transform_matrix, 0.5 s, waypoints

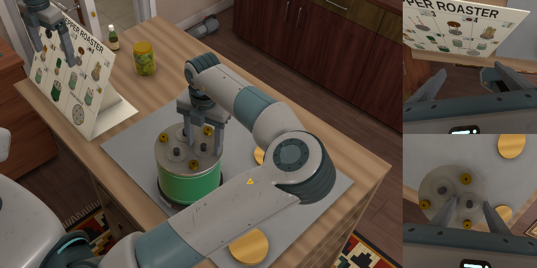R 533 -183 219, 0 0 -100, 9 -100 0, 70. L 542 359 298, 0 0 -100, 0 -100 0, 128. Base. Camera -57 -558 1056, 56 36 -75, 54 -84 -1
right matrix: 0.996 0.090 -0.001 0.533 0.090 -0.996 -0.001 -0.183 -0.001 0.001 -1.000 0.219; gripper: 0.070
left matrix: 1.000 0.000 -0.001 0.542 0.000 -1.000 -0.001 0.359 -0.001 0.001 -1.000 0.298; gripper: 0.128
base: 0.000 0.000 0.000

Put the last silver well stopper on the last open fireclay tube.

right matrix: 0.996 0.090 -0.001 0.501 0.090 -0.996 0.000 -0.246 -0.001 0.000 -1.000 0.295
left matrix: 1.000 0.001 -0.001 0.542 0.001 -1.000 0.000 0.359 -0.001 0.000 -1.000 0.298
